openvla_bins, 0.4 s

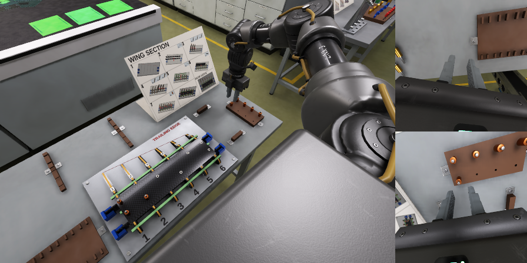R 159 -161 875, 0 62 79, 68 58 -45, 28. L -550 420 365, 0 61 79, 93 -30 23, 26. Base. Camera 1518, 0 -61 -79

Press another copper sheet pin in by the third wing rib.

132 123 132 128 128 128 66 128 128 128 128 128 128 60 128 128 128
